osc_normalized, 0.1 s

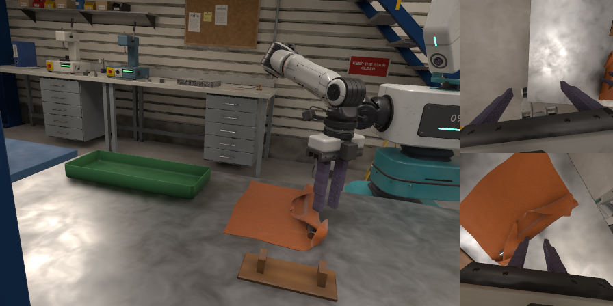R 373 -399 38, 0 0 -100, -54 84 0, 38. L 438 -38 240, 0 0 -100, 0 -100 0, 128. Base. Camera 1039 -613 354, -95 -3 -30, -5 100 7

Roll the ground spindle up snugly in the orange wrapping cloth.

[-0.016, -0.070, -0.001, 0.000, 0.000, 0.000, 0.40, 0.000, 0.000, 0.000, 0.000, 0.000, 0.000, -1.00, 0.000, 0.000, 0.000]
